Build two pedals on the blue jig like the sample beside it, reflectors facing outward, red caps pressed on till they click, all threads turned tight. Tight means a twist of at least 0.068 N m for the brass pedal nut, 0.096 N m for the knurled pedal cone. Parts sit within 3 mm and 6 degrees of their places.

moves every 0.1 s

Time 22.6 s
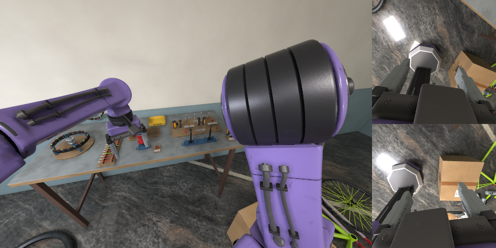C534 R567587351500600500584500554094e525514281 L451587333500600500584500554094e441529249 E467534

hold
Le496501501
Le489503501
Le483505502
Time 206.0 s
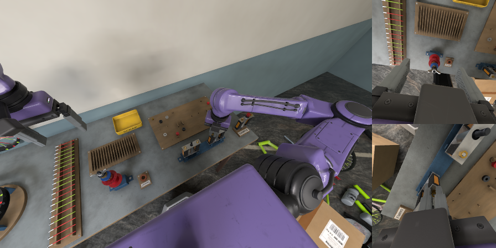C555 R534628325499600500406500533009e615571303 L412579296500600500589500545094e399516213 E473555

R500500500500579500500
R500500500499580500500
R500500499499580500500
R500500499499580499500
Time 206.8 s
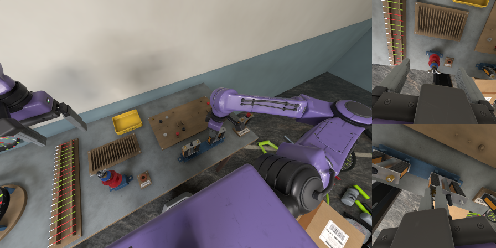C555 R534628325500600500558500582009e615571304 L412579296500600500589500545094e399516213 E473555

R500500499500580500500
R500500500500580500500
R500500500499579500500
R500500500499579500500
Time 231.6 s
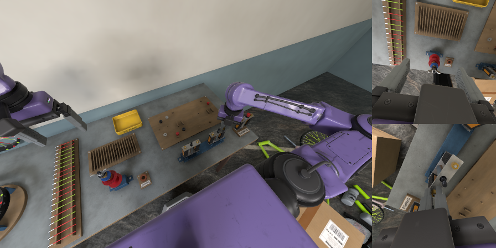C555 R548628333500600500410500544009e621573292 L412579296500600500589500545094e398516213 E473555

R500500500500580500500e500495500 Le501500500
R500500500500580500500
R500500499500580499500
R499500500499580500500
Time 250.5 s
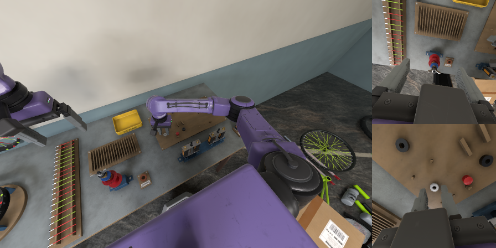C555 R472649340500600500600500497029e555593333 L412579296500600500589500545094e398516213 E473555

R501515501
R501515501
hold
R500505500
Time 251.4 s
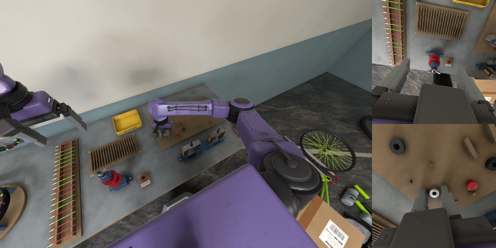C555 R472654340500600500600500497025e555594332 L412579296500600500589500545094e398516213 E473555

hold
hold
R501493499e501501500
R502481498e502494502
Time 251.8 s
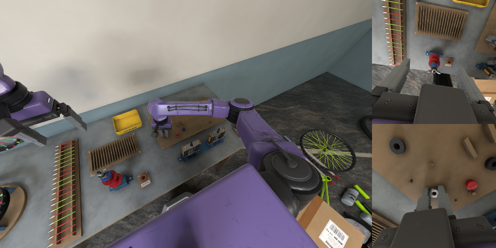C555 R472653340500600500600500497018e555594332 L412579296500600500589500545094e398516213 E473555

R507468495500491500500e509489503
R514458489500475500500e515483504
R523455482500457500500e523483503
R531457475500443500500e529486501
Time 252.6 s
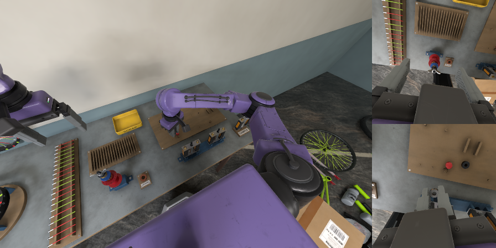C555 R489628327499600500554500584018e571587332 L412579296500600500589500545094e398516213 E473555

R543469466500430499500e534494491
R543469466500430499500e533493490
R541474468500433499500e531496489
R537483471500440499500
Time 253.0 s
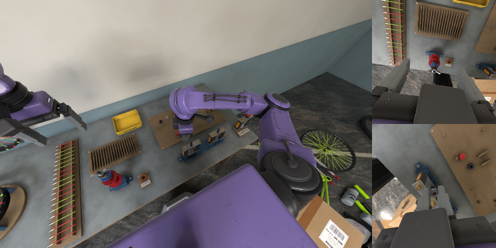C555 R502619316499600500483500598018e581586329 L412579296500600500589500545094e398516214 E473555

R528494478500455499500
R517503486500472499500
R508506493
R503506497
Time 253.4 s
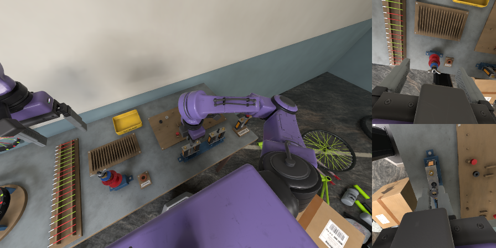C555 R507619312500600500453500588018e587587327 L412580296500600500589500545094e398516214 E473555

R501503499
hold
hold
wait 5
R500502501
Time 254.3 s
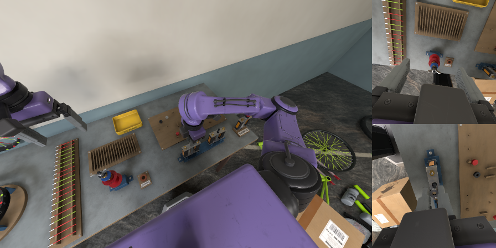C555 R508620312500600500452500588018e587587326 L412580296500600500589500545094e398516214 E473555

R500504501
R500506501
R500507500
hold
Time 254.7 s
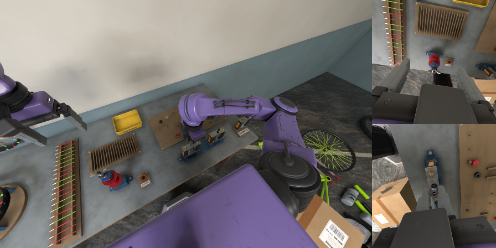C555 R508622312500600500452500588018e588588326 L412580296500600500589500545094e398516213 E473555

R500503500
hold
hold
hold
R500507500
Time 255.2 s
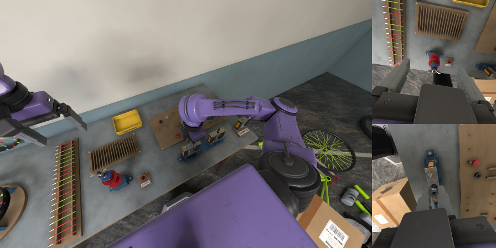C555 R508622312500600500452500588018e588588326 L412580296500600500589500545094e398516213 E473555

R500514500
R500518500e503514495
R500516500
R500510499
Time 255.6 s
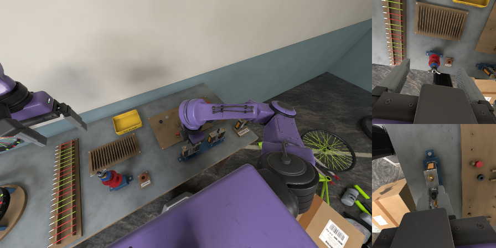C555 R508628312500600500452500588018e588592324 L412579296500600500589500545094e398516213 E473555

hold
R500502499
hold
hold
hold
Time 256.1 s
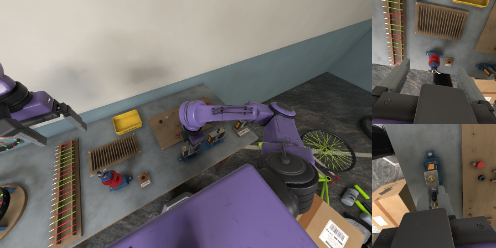C555 R508628312500600500452500588018e588593324 L412579296500600500589500545094e398516214 E473555

R500500500500500500511
hold
hold
hold
R500494500
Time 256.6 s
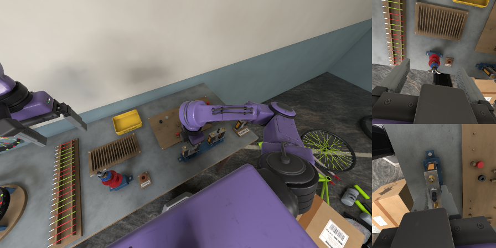C555 R508628312500600500452500588029e588593324 L412579296500600500589500545094e398516213 E473555

R500484500
R498475505
R494472512
R486479524e485493510
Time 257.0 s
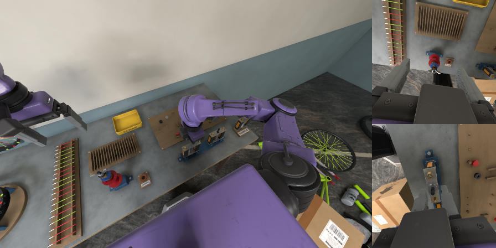C555 R507623312500600500452500588029e587588326 L412579296500600500589500545094e398516214 E473555

R476493539
R469507551499500500500e473508510
R464515559e469510510
R462519562e465513509
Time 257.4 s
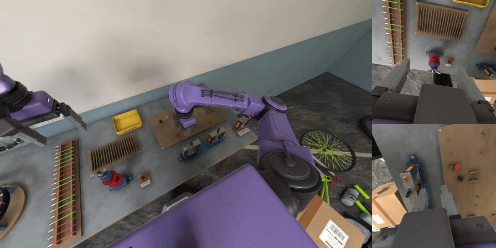C555 R499622327500600499452501588029e579589329 L412579296500600500589500545094e398516213 E473555

R461520563e461517507
R461520564e457518505
R461520564e454512505
R461521565e453507504
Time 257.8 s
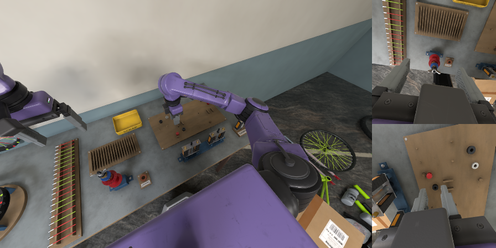C555 R486628347500600498452502588029e566594332 L412579296500600500589500545094e398516213 E473555

R461521565e449505502
R464524560502500501500e449506499
R470530550e454510495
R479537536e466514492
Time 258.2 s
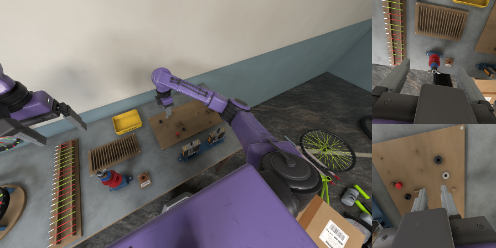C555 R476633365500600498452502588029e549595332 L412579296500600500589500545094e399516213 E473555

R488540521e479516492
R495536509e491515493
R498527503
R500517501
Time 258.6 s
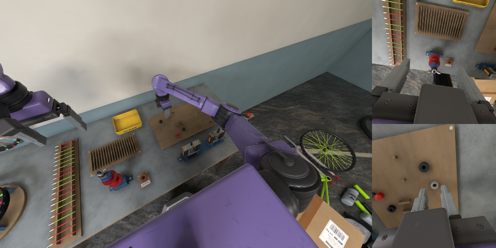C555 R472645372500600499452501588029e544600330 L412579296500600500589500545094e399516213 E473555

R500509500
hold
hold
hold
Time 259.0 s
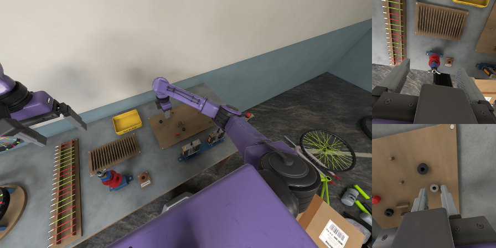C555 R472648372500600500452500588029e544601329 L412579296500600500589500545094e398516213 E473555

R500500500
hold
R500503500
R500509500
R500514500
R500516501
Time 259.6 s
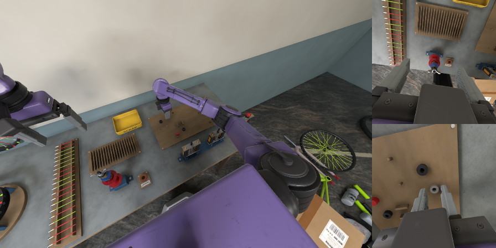C555 R472651372500600500452500588029e544601329 L412579296500600500589500545094e398516213 E473555

R500513500
hold
hold
R500501500
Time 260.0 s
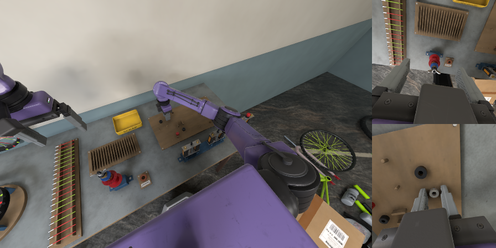C555 R472654372500600500452500588029e544602329 L412579296500600500589500545094e398516213 E473555

hold
hold
hold
R500499500500500500482
hold
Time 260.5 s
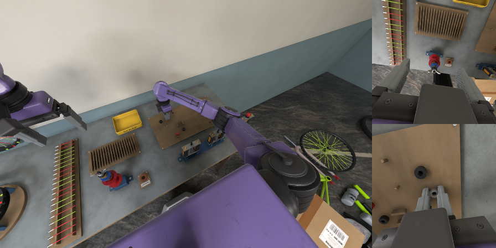C555 R472654372500600500452500588017e544602329 L412579296500600500589500545094e398516213 E473555

hold
R500500500
R502494499500500500492
R504483497e506498502
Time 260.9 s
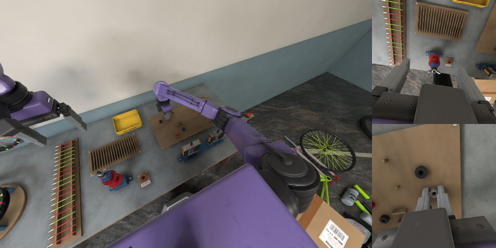C555 R472653372500600500452500588017e544602329 L412579296500600500589500545094e399516213 E473555

R515471491e520496504
R531464481e540495505
R548462472e559492504
R560465464e570488501
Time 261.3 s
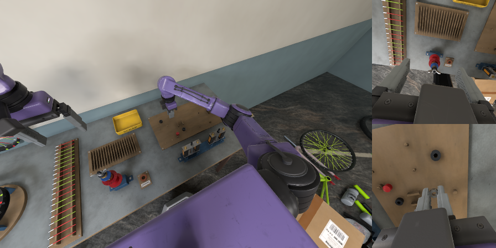C555 R479644367499600501452499588017e555601330 L412579296500600500589500545094e399516213 E473555

R566467460e574484496
R568470458e574481490
R568470458e573476485
R568471458e573469479
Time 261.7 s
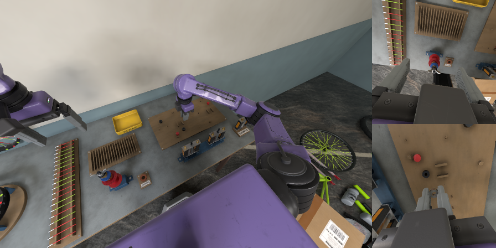C555 R500633355499600501452498588017e578595328 L412579296500600500589500545094e398516213 E473555

R568470458e572461473
R568470457
R568471457
R568472457
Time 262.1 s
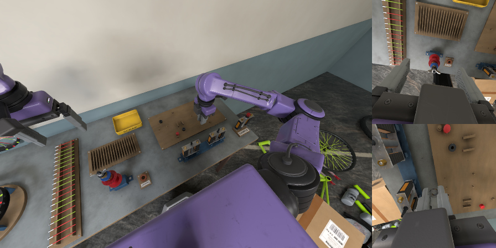C555 R524623340499600501452498588017e601583318 L412579296500600500589500545094e398516213 E473555

R562477461
R551487467
R536497476
R521506486
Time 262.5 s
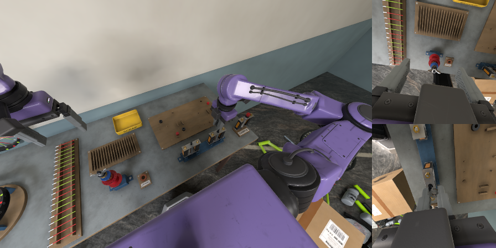C555 R539619331499600501452499588017e616570301 L412579296500600500589500545094e398516214 E473555

R510508494
hold
hold
hold
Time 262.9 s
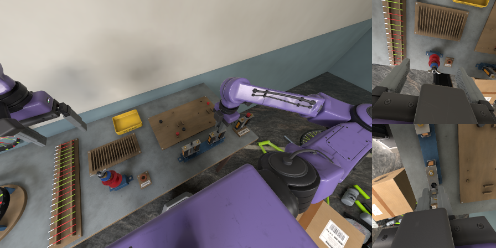C555 R541620329500600500452500588017e618568297 L412579296500600500589500545094e398516213 E473555

hold
R500501500
R499503501
R499505501
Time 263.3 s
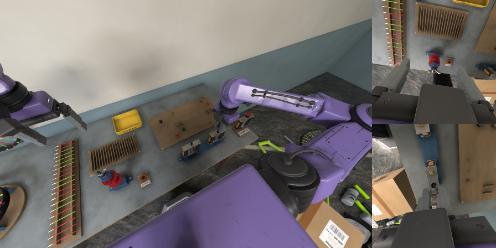C555 R541621330500600500452500588017e618568297 L412579296500600500589500545094e398516213 E473555

R499506501
R500505500
hold
hold
